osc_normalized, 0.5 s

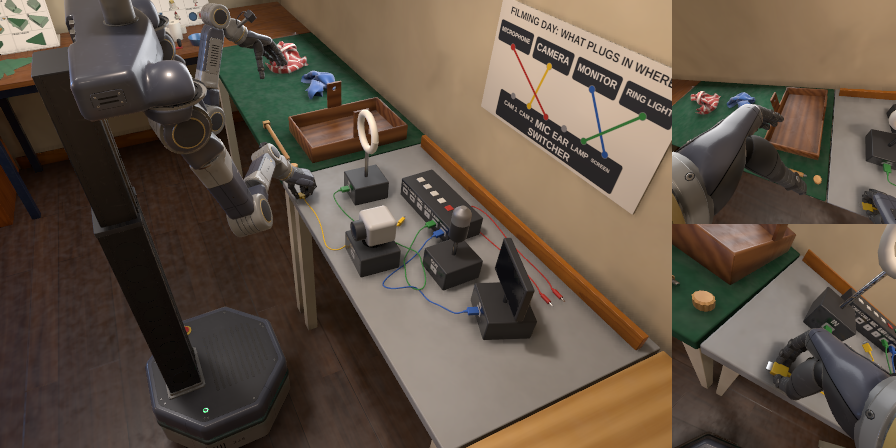R 427 99 14, 0 10 -99, 100 4 1, 14, tips 15 33 124, 23 61 125, 8 62 124, -10 40 61, -21 40 55. L 441 331 361, 24 -35 -91, -82 -57 0, 96, tips 15 12 123, 21 -106 124, 4 -106 125, -13 -107 122, -28 -104 102. Base. Camera 23 -1111 1011, 30 68 -67, 91 -41 -1

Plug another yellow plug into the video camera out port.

[-0.019, -0.047, 0.206, 0.000, 0.017, -0.121, 0.99, 0.000, 0.000, 0.000, 0.000, 0.000, 0.000, 0.000, 0.000, 0.000, 0.001, 0.005, -0.025, -0.005, 0.004, -0.016, 0.000, 0.000, 0.000, 0.000, 0.000, 0.000, -1.00, 0.000, 0.000, 0.000, 0.000, 0.000, 0.000, 0.000, 0.000, 0.000, 0.000, 0.000, 0.000, 0.000, 0.000, 0.000, 0.000, 0.000, 0.000]
